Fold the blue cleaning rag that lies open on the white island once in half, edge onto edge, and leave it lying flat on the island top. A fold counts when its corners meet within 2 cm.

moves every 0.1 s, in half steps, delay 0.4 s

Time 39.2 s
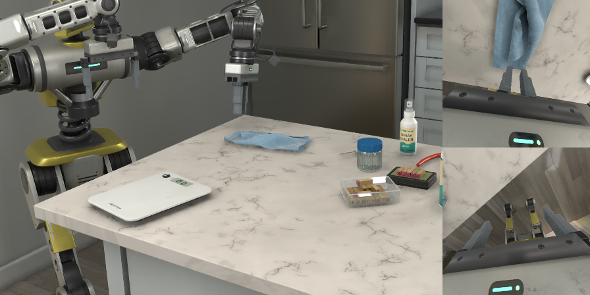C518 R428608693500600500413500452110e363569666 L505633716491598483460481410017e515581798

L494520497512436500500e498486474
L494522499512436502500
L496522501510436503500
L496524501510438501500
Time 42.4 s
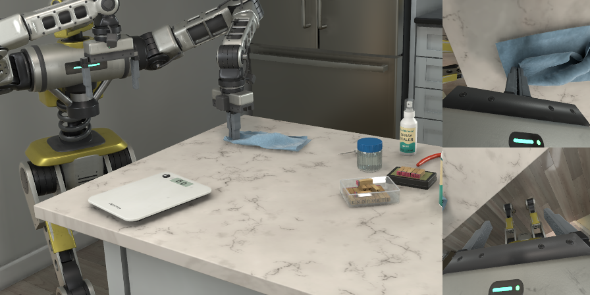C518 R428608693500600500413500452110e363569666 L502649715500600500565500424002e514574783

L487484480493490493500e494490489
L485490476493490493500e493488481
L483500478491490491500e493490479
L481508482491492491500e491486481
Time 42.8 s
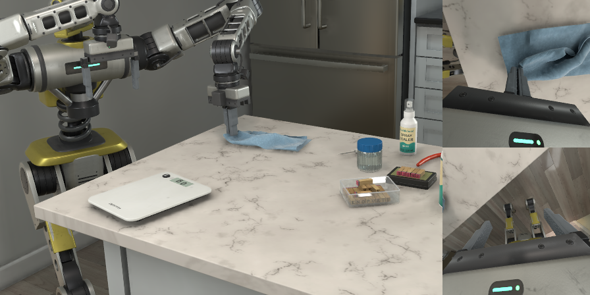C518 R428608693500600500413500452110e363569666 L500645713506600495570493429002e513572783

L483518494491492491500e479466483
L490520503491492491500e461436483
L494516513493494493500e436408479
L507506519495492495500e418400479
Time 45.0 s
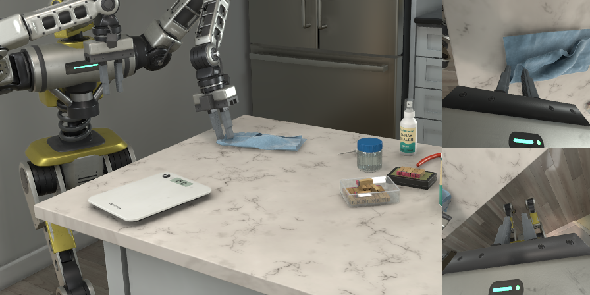C518 R428608693500600500413500452023e363569666 L496647711520597485577474442023e496548774

R564508511494478485500 L510470501506524503500e536534537
R573510514494476485500 L518470499508530503500e533534534
R577512515494476485500 L526472500508534503500
R579514515494476483500 L534474497508536503500
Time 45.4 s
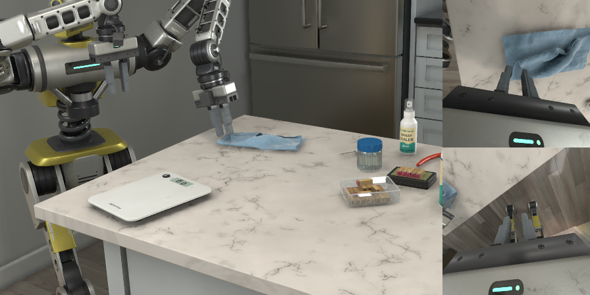C518 R432608693504600499416503446023e365569666 L496645711520597484577474441023e497549776

R581516515494476483500 L542476496508536503500
R579518515494476483500 L548480497508536503500
R577520514494476485500 L554484496508536503500
R575522514496476484500 L560486494508536503500
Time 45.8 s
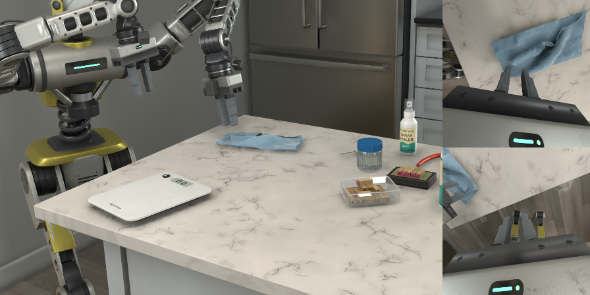C518 R447611696515599497427509432023e375571668 L500638711515598486563480425023e504556784

R573524514496476482500 L564492493508536503500
R570528512494476483500 L566496495508536503500
R566530511494476483500 L568502495508536503500
R562532511494476483500 L566508495508538503500
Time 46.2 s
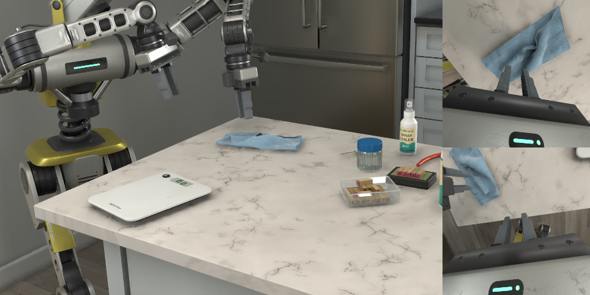C518 R466615700529596496444514418023e385575672 L511633710508599489538487408023e507560786

R554534509494476485500 L560512494508536503500
R547536507496478484500 L552516495508534503500
R541536506496484488500 L544520496506530501500
R533538503 L532522496504520501500
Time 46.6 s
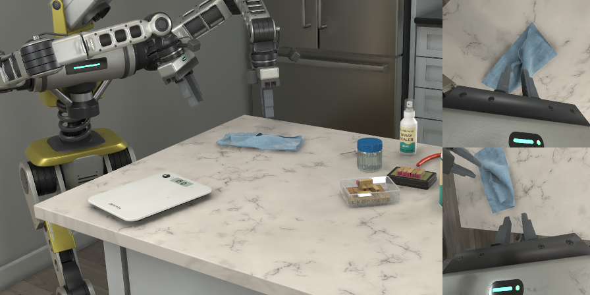C518 R481621703541591499462516409023e392581675 L526633709503600494512494401023e510565783

R521528503500498498500 L520516497502510500500
R508512501 L508508499502504500500
hold
R500500500
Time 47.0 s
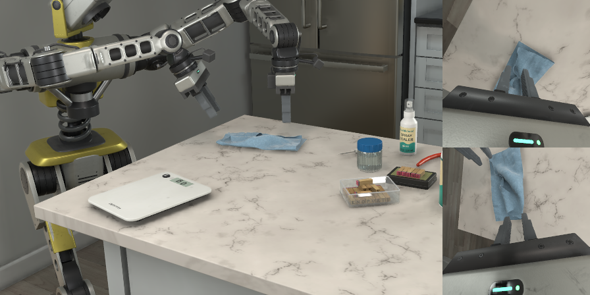C518 R491629705549587502476516404023e397587677 L537637708500600499489499401023e512569776

L500500500
R506508499496504499500 L500504500
R518520499489508495500 L500510500
R532532500483512494500 L500516500
R538540499479516493500 L502520500
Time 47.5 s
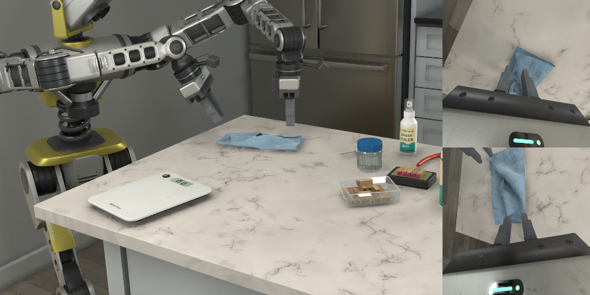C518 R493632705550587503477516404023e398590678 L538638708500600501486500401023e512571774

R536542499479514493500 L500524500
R530542498485510492500 L500526500
R520540497491508495500 L500526500
R510534499496504499500 L500526500
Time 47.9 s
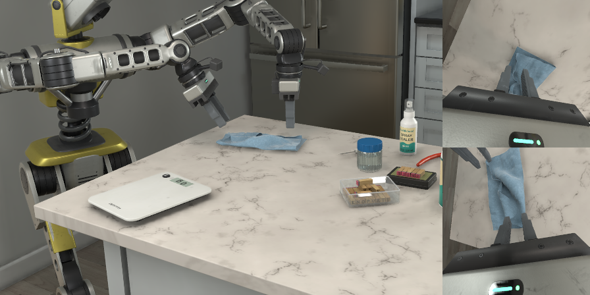C518 R497636705552585494472510404023e402590681 L538640708500600501486501401023e512571773

R504522501 L500520500
L500510500
R498504500
hold
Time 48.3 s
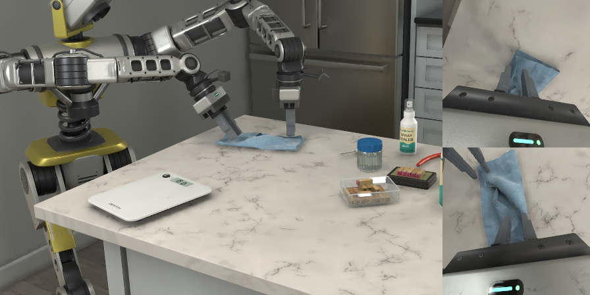C518 R503645704555581480464501407023e407593687 L538646708500600501486501401023e513573773

R500504500
R500504500500500502496 L500500500500500500496
hold
R500504500500500500496 L500500500500500500496
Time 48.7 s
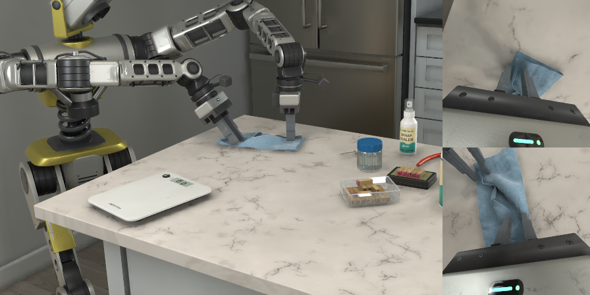C518 R504648704555581479464500407023e408594688 L538648708500600500486500401023e513574772

hold
R498504498500500502496 L500500500500500500496
hold
R500504500500500502497 L500500500500500500497
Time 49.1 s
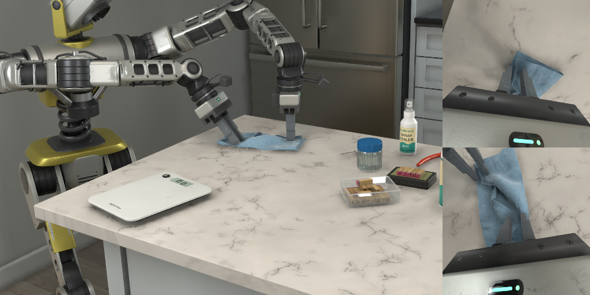C518 R504648704555581479464500407019e408594688 L538648708500600500486500401019e513574772

hold
R500504500500500500497 L502500500500500500497
hold
hold
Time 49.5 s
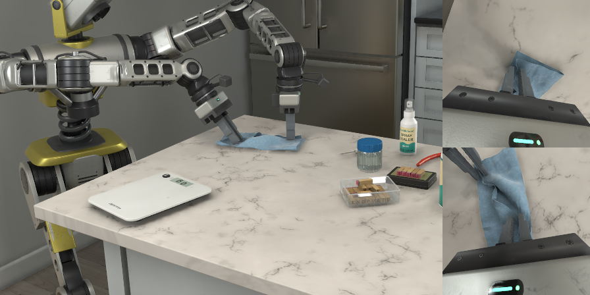C518 R504648705555581479464500407007e408594688 L538648708500600500486500401006e513574773

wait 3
R496484501500494500500 L499484494500504500500
R494462503500490500500 L498468486500508500500
R490444503500482498500 L495452477500512500500
R485440506500476498500 L494444471500512500500
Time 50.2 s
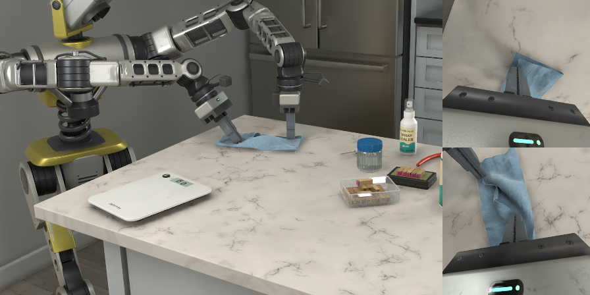C518 R504648705555581479464500407002e408594688 L538648708500600500486500401002e513574773

R478446505499470496500 L495444462500512500500
R475454506499466494500 L492450459500514500500
R474468504499466494500 L493464463500512500500
R478478501499470496500 L491474467500508500500
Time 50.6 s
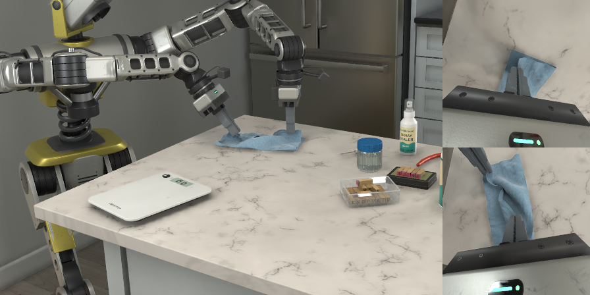C518 R503641705557580483471500404002e406591685 L538642705500600500481500402002e512572771

R484488500500476498500 L494484475500506500500
R488494500500482498500 L495490480500506500500
R492496501500490498500 L497496490
hold
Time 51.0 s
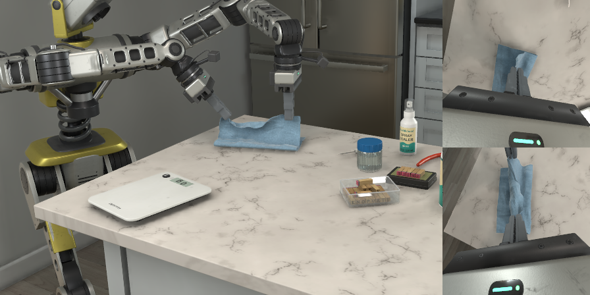C518 R498631706563578496494500400002e398587678 L536631697500600500472500404002e509570763

hold
hold
hold
hold
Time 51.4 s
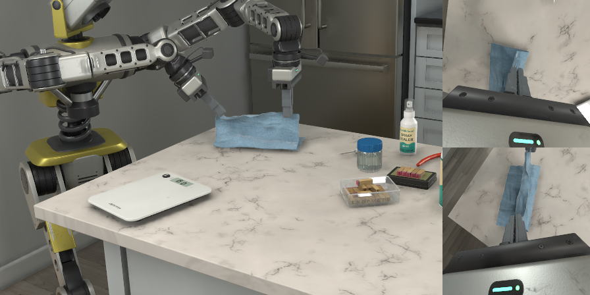C518 R495629706564577505508500400002e394589674 L535629693500600500468500405002e507569759

R503506510496498499500 L505504509492500501500
R506510517490496499500 L506508517482500504500
R508512527486496500500 L510512527477500509500
R508516529484496498500 L510516529473500510500
R508522531482496499500 L512522531469500510500
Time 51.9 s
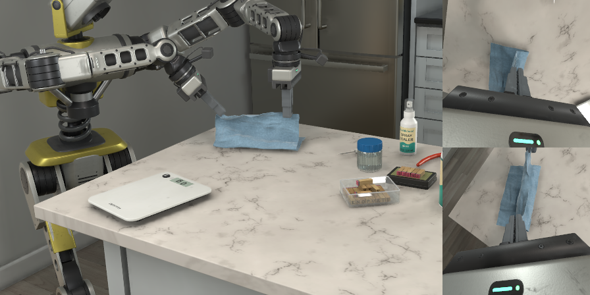C518 R495629706564576505508500400002e394589674 L535629693500600500468500405002e507569759

R509526533481496497500 L511526533467500511500
R509530533481496497500 L510530529465500513500
R508534529482496499500 L508532525467500513500
R508536525484496498500 L507536523475500510500
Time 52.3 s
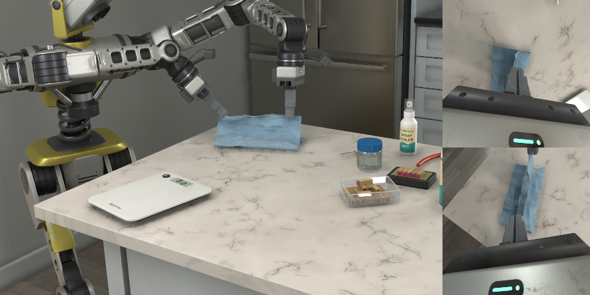C518 R497632712565576499511489401001e397587677 L537632699494598481469480407002e512572773

R507538521488498500500 L507540521481500507500
R504536516492498499500 L504536516486500504500
R503528510 L504528512490500503500
R501516506498500500500 L501514506
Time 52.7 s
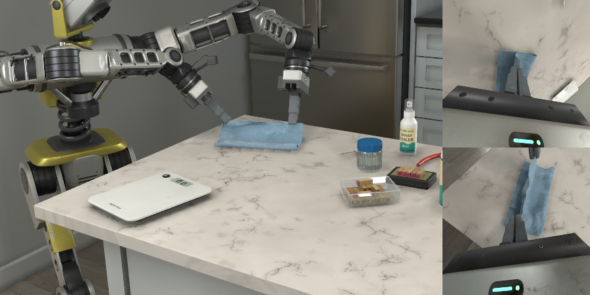C518 R498639719567574490514475404001e402587683 L539639705486590458472456415002e516581791

L500506502
hold
hold
hold
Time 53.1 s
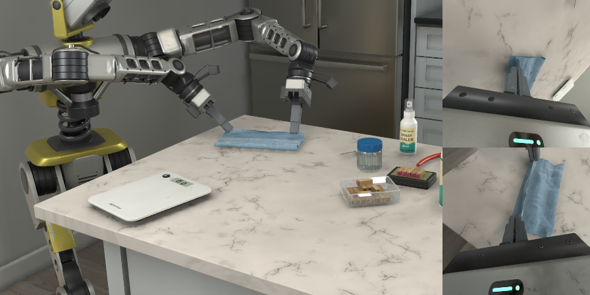C518 R499646722567573487515470406001e406589686 L540646708483585450473447419002e517588799

hold
R501502504 L503502504
R501504506 L503506508
R503506508 L503508510
R503506506 L503506508
R501504504 L503504504
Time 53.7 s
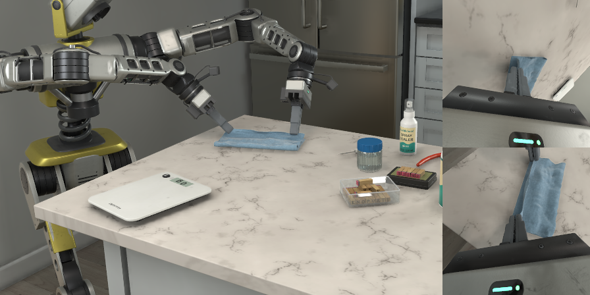C518 R499646722567573487515469406001e406589687 L540646708483585450473447419002e517589799

hold
hold
hold
R500498500500500500518 L500500500500500500517
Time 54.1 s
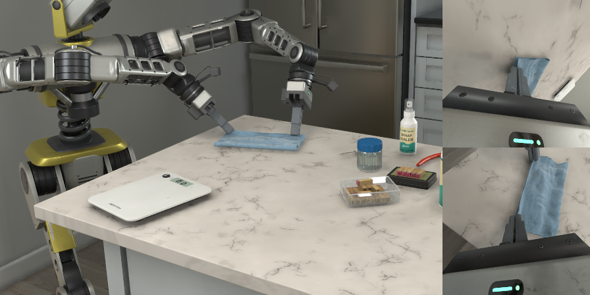C518 R500647723567573487515469406001e407590688 L541647709483585450473447419002e517589800

L500498500
R500498500
hold
hold
R500498500 L500500502
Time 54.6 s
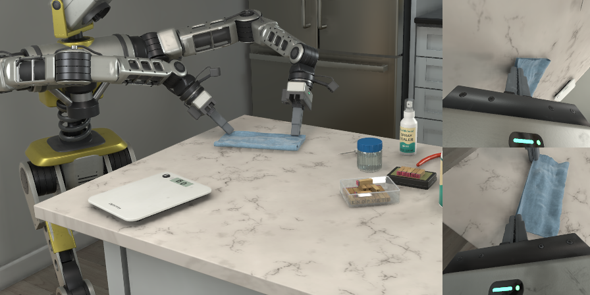C518 R500647724567573487515469406001e407590688 L541647710483585450473447419007e517589800

R499494504 L503496508504500499500
R493488509504500499500 L504492516508500497500
R486478512508502501500 L507478523513500494500
R476462514508502501500 L510460531519500493500
R467448513510502501500 L513442533523500493500
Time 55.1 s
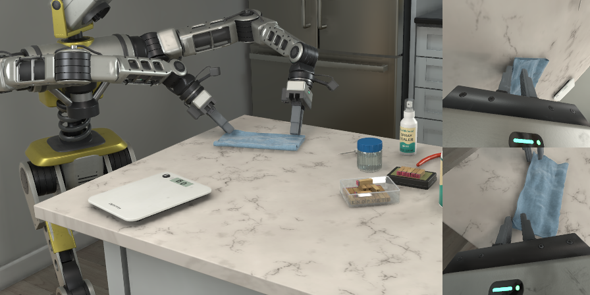C518 R500647724567573487515469406019e407590688 L541647710483585450473447419019e517589800

R461436508510502501500 L511430533523500493500
R462436501510502501500 L508428527521500493500
R467446498508502501500 L507438519515500494500
R478464499 L506458511510500497500
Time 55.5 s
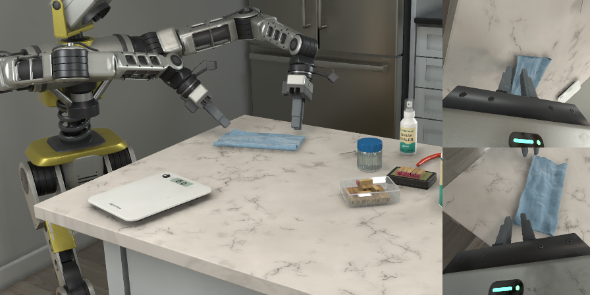C518 R497642726567574489514474405019e406587686 L543642715486590458472456415019e516587801

R490484499 L503482504
L500496500502500500500
hold
hold
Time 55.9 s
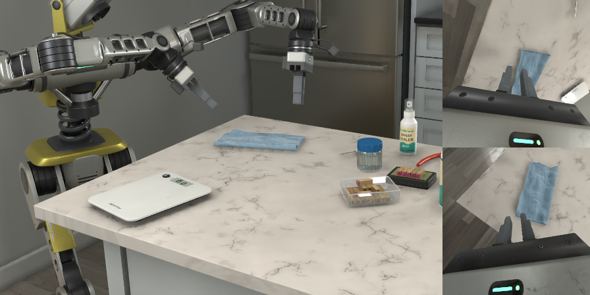C518 R489628727566575494512481403019e399581681 L544627720491596472470471409019e515580799

hold
hold
hold
hold
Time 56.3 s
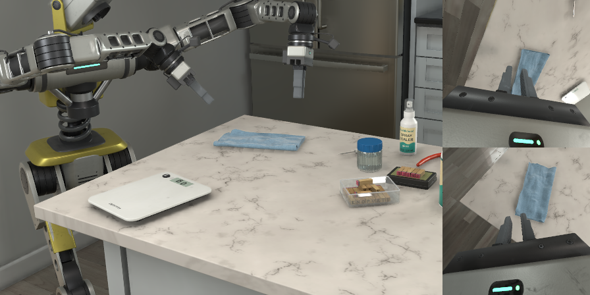C518 R487626727566575494512481403019e398579681 L545625721491596474470473409019e515579798

hold
hold
hold
hold
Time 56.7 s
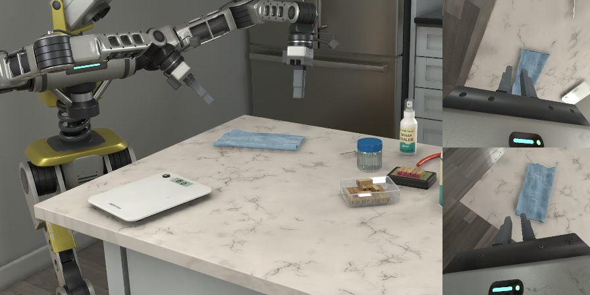C518 R487626727566575494512481403019e398579681 L545625721491596474470473409019e515579798

hold
hold
hold
hold
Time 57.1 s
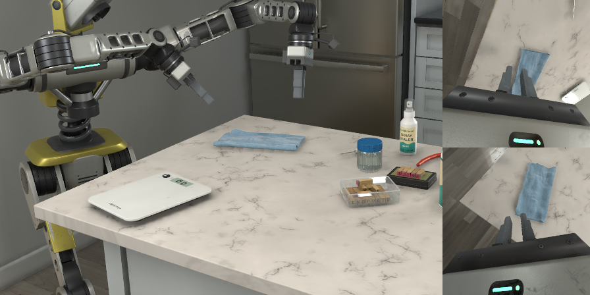C518 R487626727566575494512481403019e398580681 L545625721491596474470473409019e515579798

done
